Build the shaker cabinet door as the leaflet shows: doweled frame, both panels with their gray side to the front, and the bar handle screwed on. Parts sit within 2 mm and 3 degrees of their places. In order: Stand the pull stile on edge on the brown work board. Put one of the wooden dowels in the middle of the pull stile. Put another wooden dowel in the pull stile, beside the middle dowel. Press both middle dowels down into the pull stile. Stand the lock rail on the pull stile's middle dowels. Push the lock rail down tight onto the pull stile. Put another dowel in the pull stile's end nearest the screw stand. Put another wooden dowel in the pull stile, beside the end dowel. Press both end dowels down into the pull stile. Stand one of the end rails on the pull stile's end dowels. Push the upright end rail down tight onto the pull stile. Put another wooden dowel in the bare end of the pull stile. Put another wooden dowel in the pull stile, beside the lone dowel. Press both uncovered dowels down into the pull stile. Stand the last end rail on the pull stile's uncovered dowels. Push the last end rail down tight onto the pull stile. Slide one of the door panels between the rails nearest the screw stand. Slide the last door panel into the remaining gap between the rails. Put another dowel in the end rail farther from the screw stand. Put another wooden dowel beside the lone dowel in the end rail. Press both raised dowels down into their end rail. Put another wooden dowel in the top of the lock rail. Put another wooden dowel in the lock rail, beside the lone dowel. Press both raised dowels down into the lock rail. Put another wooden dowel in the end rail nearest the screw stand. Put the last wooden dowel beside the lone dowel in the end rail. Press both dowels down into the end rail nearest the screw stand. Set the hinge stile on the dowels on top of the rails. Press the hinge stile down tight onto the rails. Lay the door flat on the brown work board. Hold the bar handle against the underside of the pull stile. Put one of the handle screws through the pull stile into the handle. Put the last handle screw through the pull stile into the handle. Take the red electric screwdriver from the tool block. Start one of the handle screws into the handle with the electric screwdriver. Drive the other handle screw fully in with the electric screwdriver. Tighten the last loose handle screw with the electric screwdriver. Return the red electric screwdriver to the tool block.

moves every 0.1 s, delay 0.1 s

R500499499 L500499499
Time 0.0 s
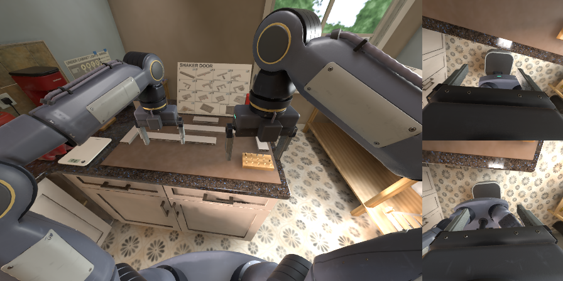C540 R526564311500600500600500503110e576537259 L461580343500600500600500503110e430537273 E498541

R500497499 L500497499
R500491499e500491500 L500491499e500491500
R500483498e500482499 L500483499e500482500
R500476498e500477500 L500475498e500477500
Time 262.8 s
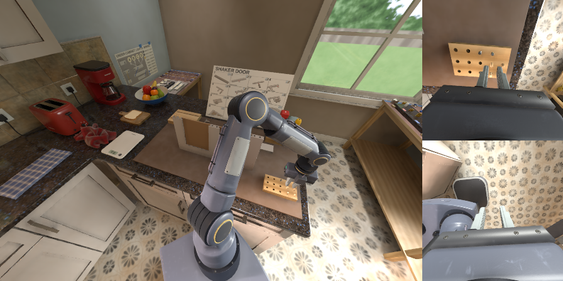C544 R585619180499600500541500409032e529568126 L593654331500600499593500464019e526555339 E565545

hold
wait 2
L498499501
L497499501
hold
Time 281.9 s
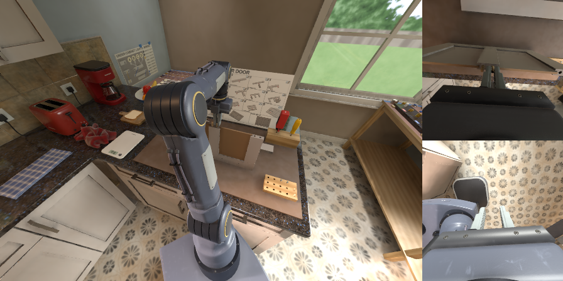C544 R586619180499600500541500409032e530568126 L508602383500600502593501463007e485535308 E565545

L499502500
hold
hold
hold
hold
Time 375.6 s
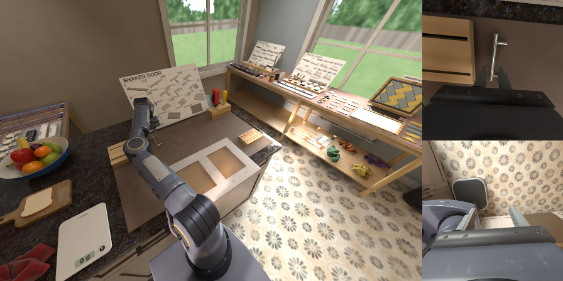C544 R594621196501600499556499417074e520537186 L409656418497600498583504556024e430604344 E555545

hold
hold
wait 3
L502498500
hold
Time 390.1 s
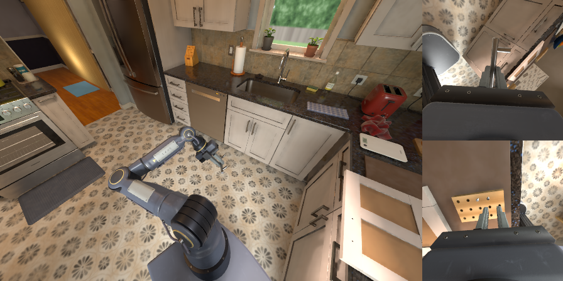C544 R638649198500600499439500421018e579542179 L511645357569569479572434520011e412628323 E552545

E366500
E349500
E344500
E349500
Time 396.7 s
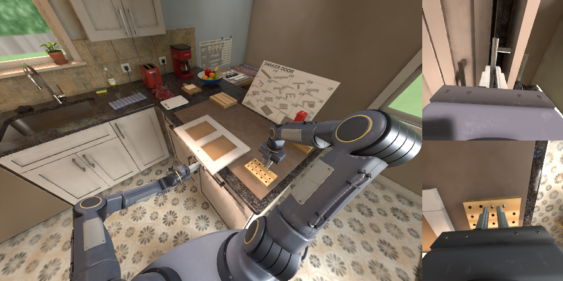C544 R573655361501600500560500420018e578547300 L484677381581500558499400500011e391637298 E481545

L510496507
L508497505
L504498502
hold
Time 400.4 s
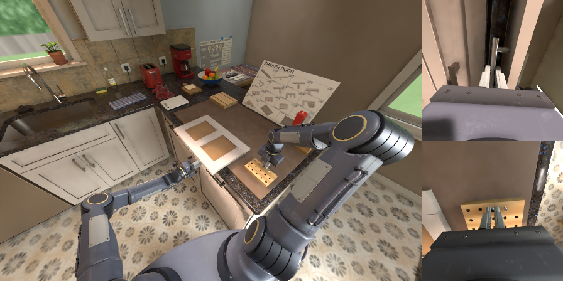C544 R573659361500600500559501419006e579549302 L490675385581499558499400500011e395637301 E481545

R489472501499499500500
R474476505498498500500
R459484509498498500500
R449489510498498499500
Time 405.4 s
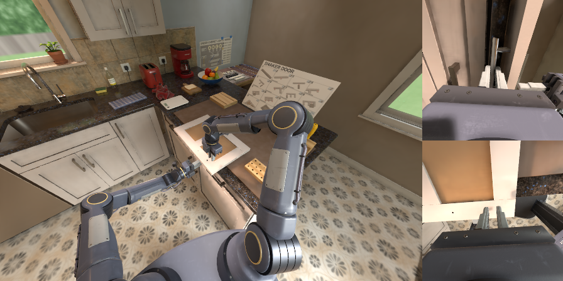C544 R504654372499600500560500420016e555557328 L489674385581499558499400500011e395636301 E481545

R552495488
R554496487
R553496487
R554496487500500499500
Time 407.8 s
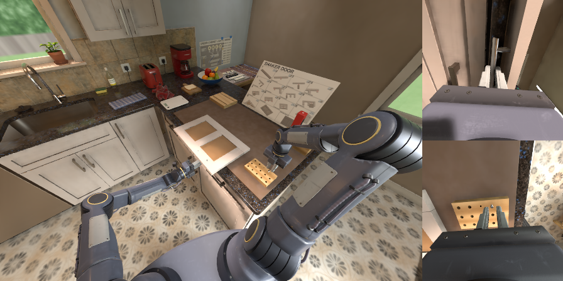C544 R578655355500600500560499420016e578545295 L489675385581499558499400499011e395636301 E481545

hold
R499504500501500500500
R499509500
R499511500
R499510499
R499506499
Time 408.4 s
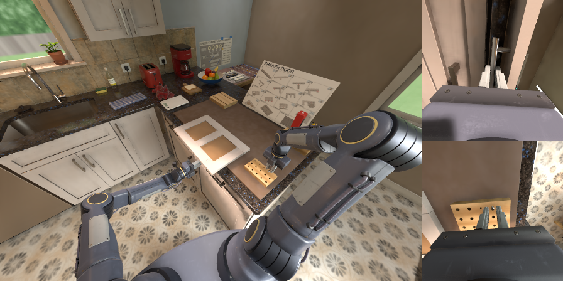C544 R578658355500600500560500420016e578546297 L489675385581499558499400499011e395636301 E481545

hold
hold
R500499498501500500483
hold
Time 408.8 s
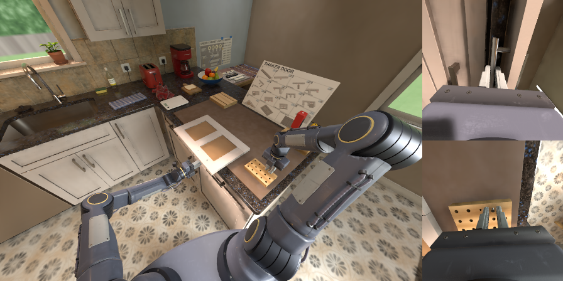C544 R577660356500600500560500420016e579547299 L489675385581499558499400499011e395636301 E481545

R500499499500500500500
R499498499
hold
hold
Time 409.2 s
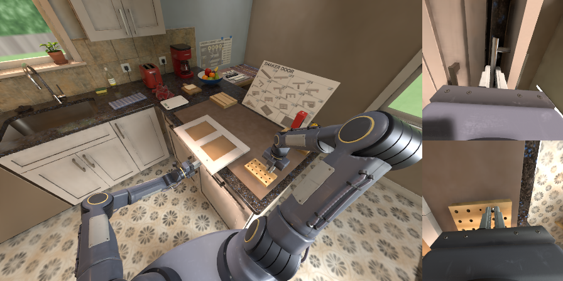C544 R577660355500600500560500420007e579547298 L489675385581499558499400499011e395636301 E481545

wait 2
R500491499
R499483499
R496475500
R489472503
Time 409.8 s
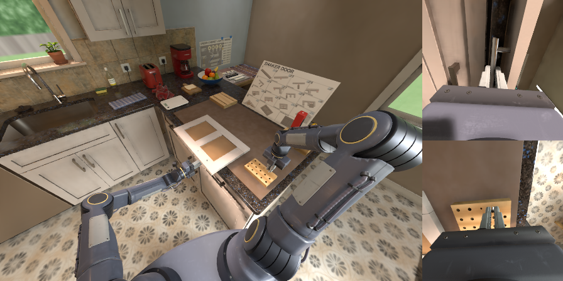C544 R577657356500600501560500420006e578545297 L489675385581499558499400499011e395636301 E481545

R475476509
R460482515e498503509
R450488518499499500500
R449490519
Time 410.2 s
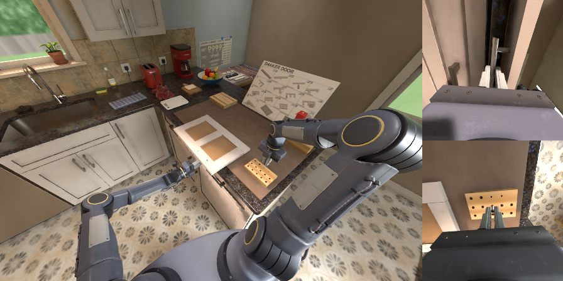C544 R568647360500600500560500420006e575544295 L489675385581499558499400499011e395636301 E481545

R448490519
R448491519
R448493519
R448495519
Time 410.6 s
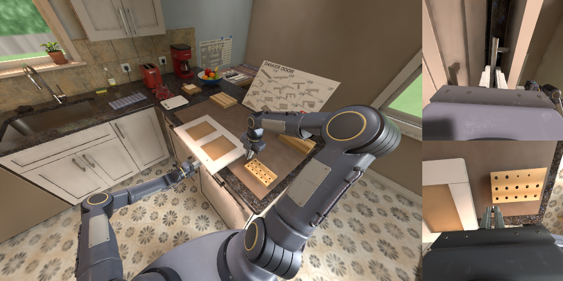C544 R547644368500600500560499420006e573547305 L489675385581499558499400499011e395636301 E481545

R448497519
R448498518500500501500
R448500518
R448501518500500500500e474520533
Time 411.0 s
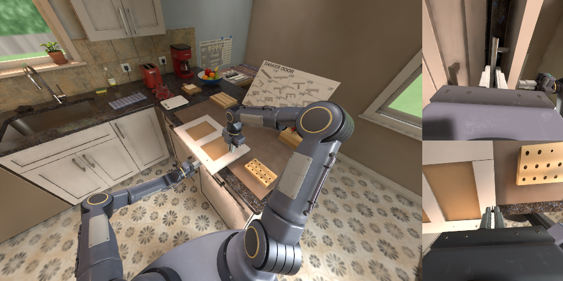C544 R525642377500600499560499420006e565552318 L489675385581499558499400499011e395636301 E481545

R448503518
R448504518
R448506518501500500500
R450508517
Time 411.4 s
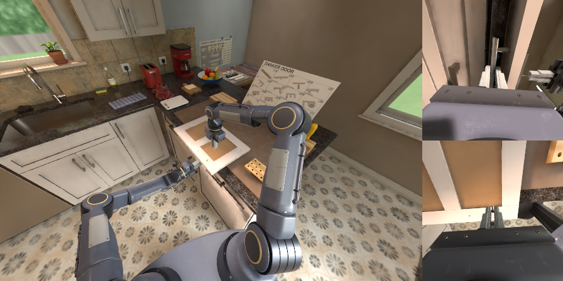C544 R503644385500600499560499420006e553560331 L490675385581499558499400499011e395636301 E481545

R453510516501501500500
R461512513
R476515507
R490516502
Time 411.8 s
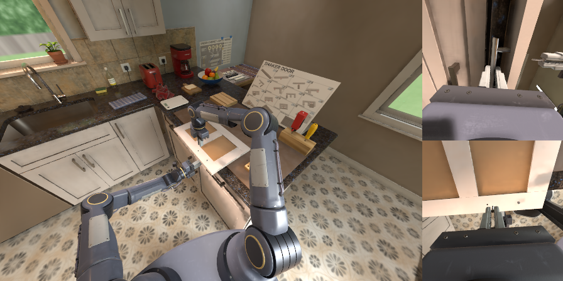C544 R484648392501600499559499420006e537569339 L490675385581499558499400499011e395636301 E481545

R499510499
hold
R501499499
hold
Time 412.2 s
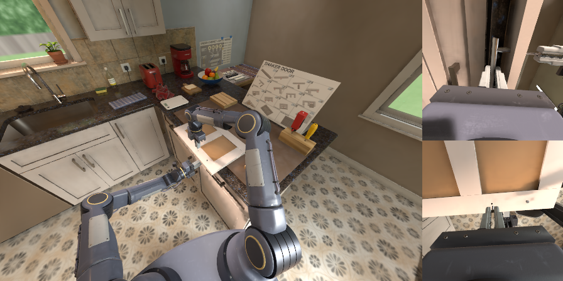C544 R482653393500600499559499420006e535572340 L490675385581499558499400499011e395636301 E481545

hold
hold
hold
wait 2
R499503499
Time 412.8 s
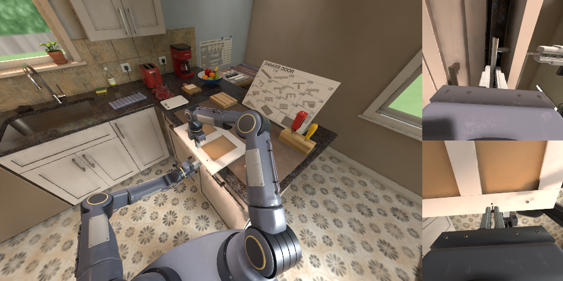C544 R482653393500600499559499420006e535572340 L490675385581499558499400499011e395636301 E481545

R499507499
R499509500e499508504
R500508499e500508505
R500506499501500500500
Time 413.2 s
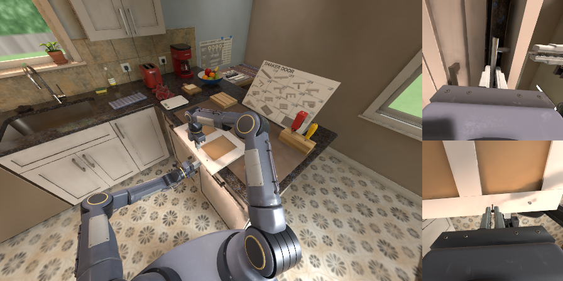C544 R481656394500600499559499420006e535573341 L490675385581499558499400499011e395636301 E481545

R500504499
R500503499
hold
hold
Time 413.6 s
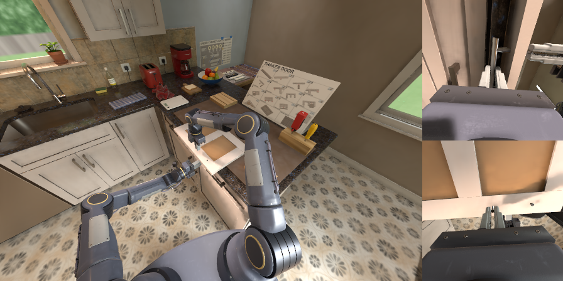C544 R481658394500600500560500420006e535574342 L490675385581499558499400499011e395636301 E481545

hold
R501503499 L500497498
R501508499
R501509498
R500506498500500500510 L500497498501501499500
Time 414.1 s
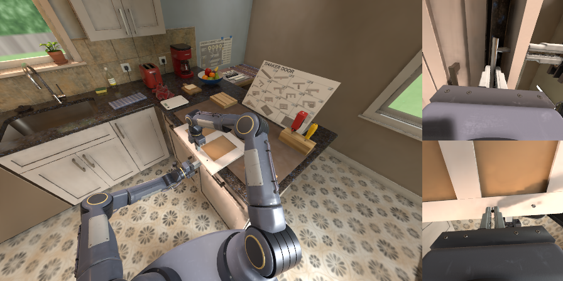C544 R481660394501600500559500420006e535575342 L490675385581499558499400500011e395636301 E481545

R500503499
hold
hold
hold
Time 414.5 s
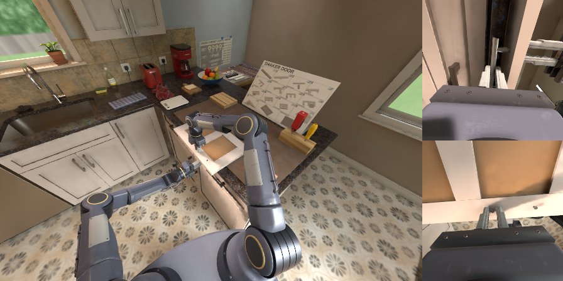C544 R481662394501600500559500420016e535576342 L489675384582499558499400499011e395636301 E481545

hold
hold
R500491498
R502482498
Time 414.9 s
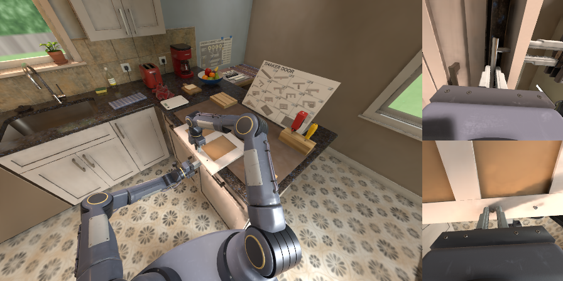C544 R481661394501600500559500420016e535576342 L489675384582499558499400499011e395636301 E481545

R515474500501500499500
R530472503502500497500
R543474504503500496500
R550476505504500495540e527484488
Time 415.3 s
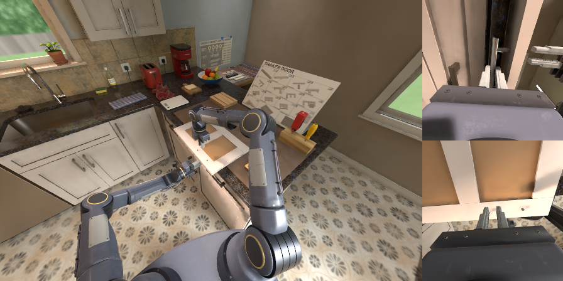C544 R490651395503600502559500420016e538570339 L490675384582499558499400499011e395636301 E481545

R553479505504500495540
R555479506503500495540
R555479506503500495540
R554479506504500495540 L500498499
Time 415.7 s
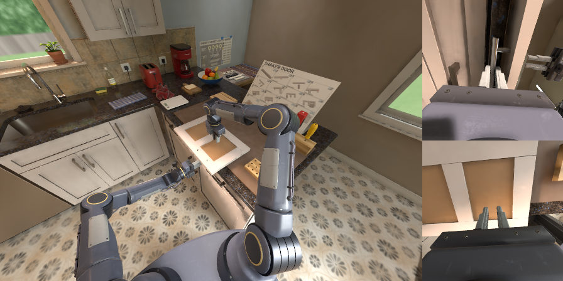C544 R512642397510599507560500420026e550562333 L489674384582499558499400499011e395636301 E481545

R553479506504500494533
R553479505503500494500e519491487
R554478506503500495500e520492487
R555478506504500495500e518492486
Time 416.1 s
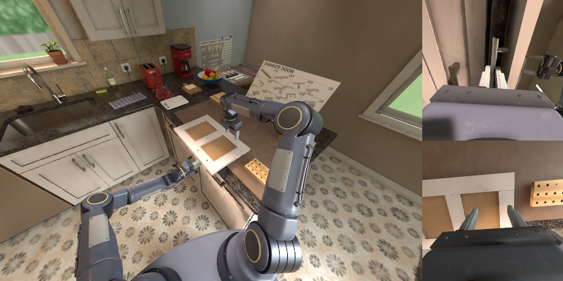C544 R534634400517598512560499420066e558557326 L489675385582499558499400499011e395636301 E481545

R554478506504500495500e515493486
R552479505504500495500e513495488
R553479506504500494500e512496489
R554478506504500494500
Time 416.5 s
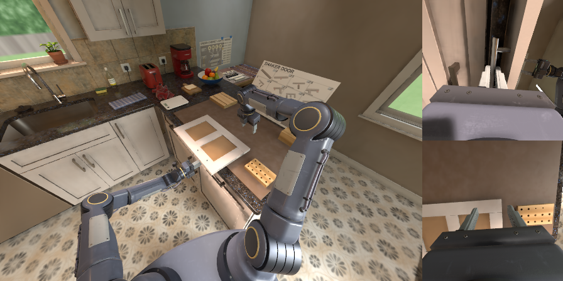C544 R557626403524596518560500420066e565553320 L489675385582499558499400499011e395636301 E481545

R553478506504500495500
R552479505504500495500
R553478505504500495500
R552478505504500495500
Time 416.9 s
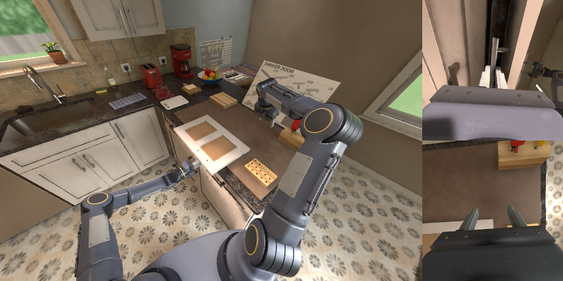C544 R579617406531592523560500420066e570552315 L489675385582499558499400499011e395636301 E481545

R553478505504500495500
R553478506504500494500
R554478506504500494500
R553479506504500494500e512511505
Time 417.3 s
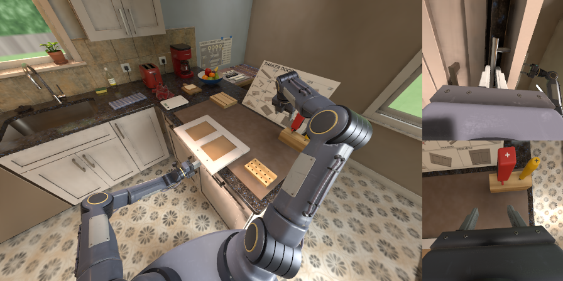C544 R601608408537589527560499420066e573552313 L489675385582499558499400499011e395636301 E481545

R550485506504500495500
R543495507503500496500
R529505507
R514511505501500499500
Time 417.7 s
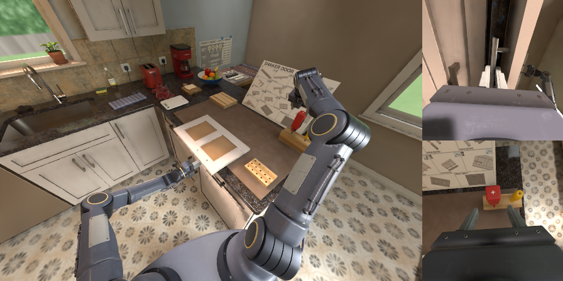C544 R621604411543585531560499420066e578557316 L489674385582499558499400499011e394636301 E481545

R504508502
R501502500
hold
hold
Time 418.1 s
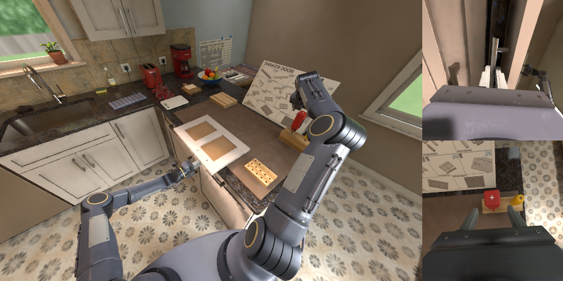C544 R624607413543585531560499420066e579560318 L489674385582499558499400499011e395636301 E481545

hold
hold
R498498498
R498498497
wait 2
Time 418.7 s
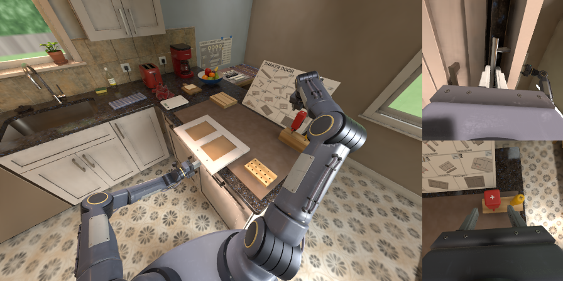C544 R623607413543585531560499420066e579559318 L489674385582499558499400499011e395636301 E481545

hold
hold
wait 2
R502504501
R505511503
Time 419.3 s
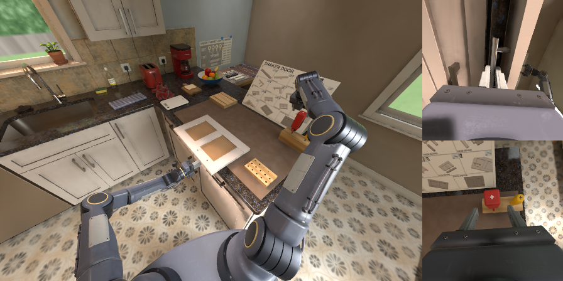C544 R623607413543585531560499420066e579559318 L489674385582499558499400499011e395636301 E481545

R508518505501501501500
R510521507
R511523507
R511523508
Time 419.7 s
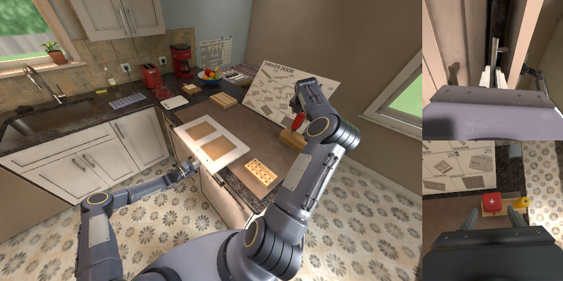C544 R627615416542585532559500419066e581563321 L489674385582499558499400499011e394636301 E481545

R511523507
R511522507
R509519506
R506513505
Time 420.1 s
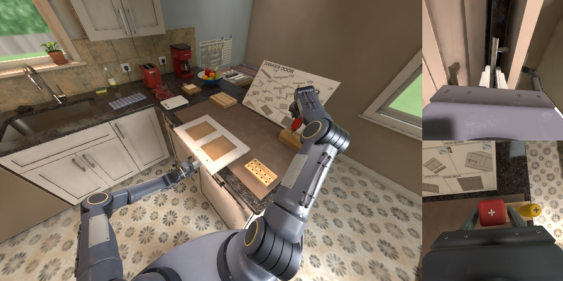C544 R632626419542585531559500419066e583571325 L489674385582499558499400499011e394636301 E481545

R503507502
hold
hold
R499498498500500500460
R499498498500500500460
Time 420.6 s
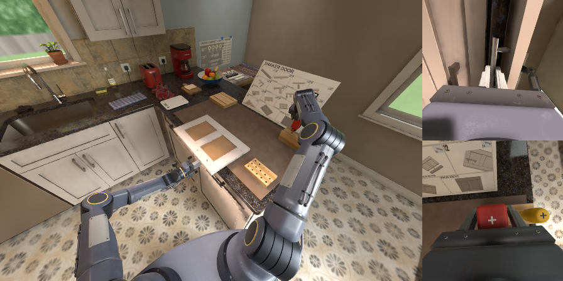C544 R634629421543585532559500419066e583574327 L489674385582499558499400499011e394636301 E481545

R499498498500500500460
hold
R499498498500500500460
R499499498500500500460
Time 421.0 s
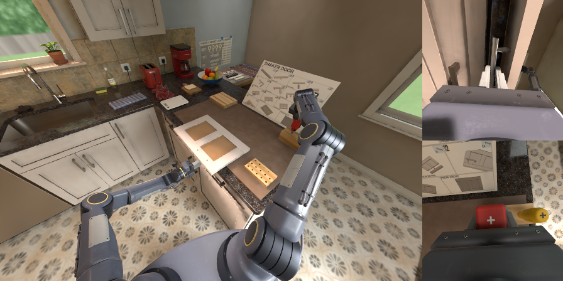C544 R634628421543585531559500419042e583574327 L489674385582499558499400499011e394636301 E481545

R499499498501500500490
R499499498501500500490
R499499499500500500490
hold
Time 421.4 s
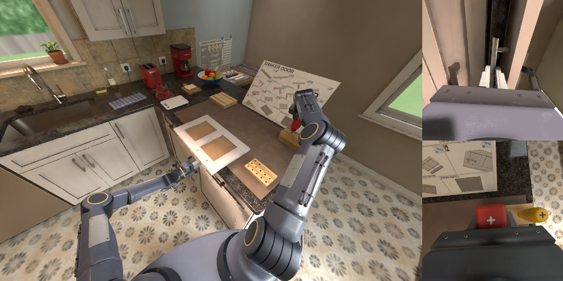C544 R634628421543585532559500419042e583574327 L489674385582499558499400499011e395636301 E481545

hold
hold
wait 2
R499490498
R499480498
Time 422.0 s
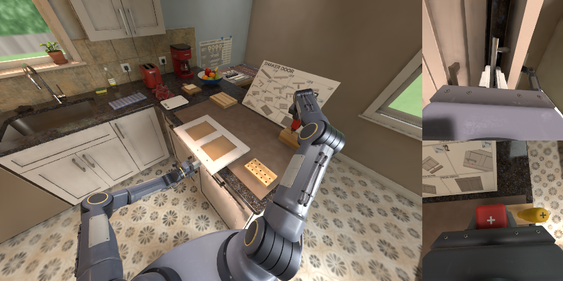C544 R633628421543585531559500419042e583574328 L489674385582499558499400499011e395636301 E481545

R499465498
R498455498
R494453497
R486459496501498500500
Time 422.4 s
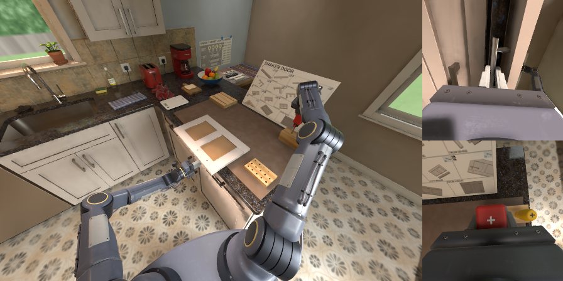C544 R633617421543585531559500419042e581573328 L489674385582499558499400499011e394636301 E481545

R471476494501497500500
R456490491500496500500e494469478
R446499488500495500500e493468476
R444499488500494500500e490473479
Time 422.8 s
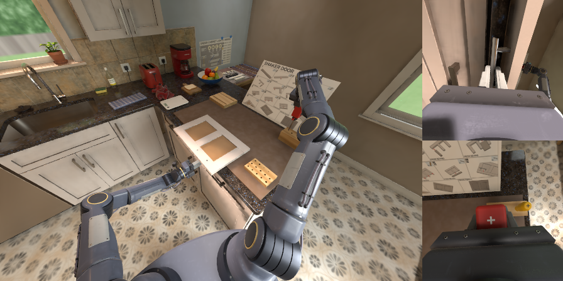C544 R622607419541585533562500422042e578564323 L489675385582499558499400499011e394636301 E481545

R443500488500494500500e488478483
R443500489500494500500e488482488
R442500489500494500500
R442499489499494500500
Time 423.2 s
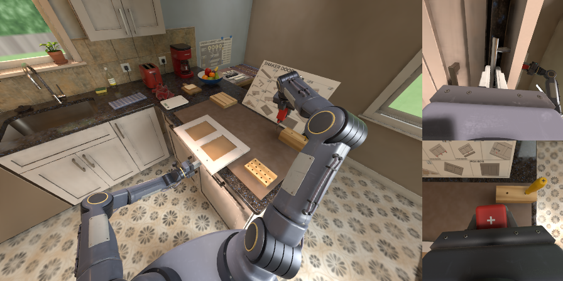C544 R599608415539584537569500427042e574554315 L489674385582499558499400499011e395636301 E481545

R443499489499495500500
R444499489500495500500
R444500489500494501500
R444500489500494501500
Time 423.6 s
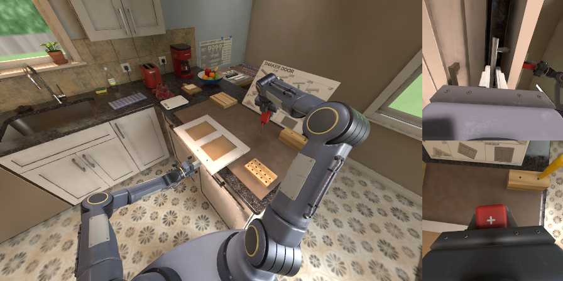C544 R575608412536584539574499433042e568549311 L489674385582499558499400499011e395636301 E481545

R442500489500494500500e489498504
R442499489500494500500e489500506
R443500489500494500500
R444500489500494500500
